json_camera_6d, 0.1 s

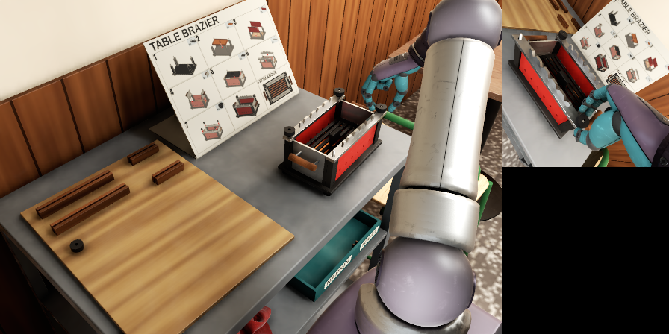R 313 -147 1101, 0 76 65, -96 -17 20, 29, tips 15 25 124, 23 69 125, 7 69 125, -10 40 66, -22 39 59. Base. Camera 738, 0 -76 -65
{"arm": {"position": [0.313, -0.147, 1.101], "rotation": [-0.264, 0.629, -0.731, -0.965, -0.172, 0.200], "gripper": 0.029, "thumb": [0.015, 0.025, 0.124], "index": [0.023, 0.069, 0.125], "middle": [0.007, 0.069, 0.125], "ring": [-0.010, 0.040, 0.066], "little": [-0.022, 0.039, 0.059]}, "base": [0.000, 0.000, 0.000]}

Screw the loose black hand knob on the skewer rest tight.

{"arm": {"position": [0.313, -0.147, 1.101], "rotation": [-0.265, 0.629, -0.731, -0.964, -0.173, 0.201], "gripper": 0.019, "thumb": [0.015, 0.030, 0.124], "index": [0.023, 0.065, 0.125], "middle": [0.007, 0.064, 0.125], "ring": [-0.010, 0.040, 0.067], "little": [-0.021, 0.039, 0.059]}, "base": [0.000, 0.000, 0.000]}
